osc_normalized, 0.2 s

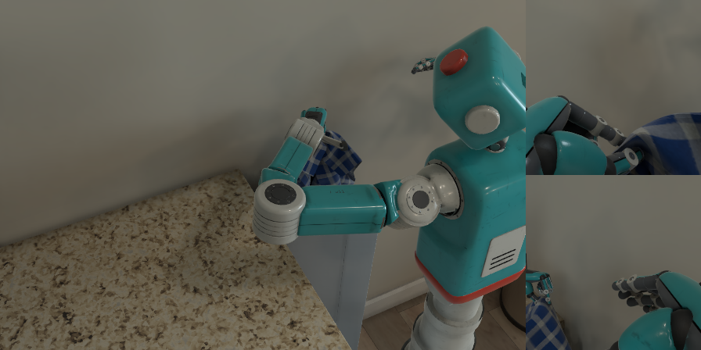R 326 -99 1107, -20 89 -40, 83 37 41, 63, tips 10 -8 81, 14 69 82, 3 70 83, -8 70 80, -19 69 68. L 353 140 1045, 32 -33 -89, -73 51 -46, 0, tips 14 -22 82, 11 -32 82, 4 -30 42, -7 -28 37, -14 -27 34. Camera -505 653 1920, 64 -28 -71, -42 -91 -2

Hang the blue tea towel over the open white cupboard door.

[-0.002, 0.002, 0.001, 0.000, 0.000, 0.000, -1.00, 0.000, 0.000, 0.000, 0.000, 0.000, 0.000, 0.000, 0.000, 0.000, 0.000, 0.000, 0.000, 0.000, 0.000, 0.000, -0.117, 0.137, -0.100, 0.017, 0.020, 0.100, 1.00, 0.000, 0.000, 0.000, 0.000, 0.000, 0.000, 0.000, 0.000, 0.000, 0.000, 0.000, 0.000, 0.000, 0.000, 0.000]
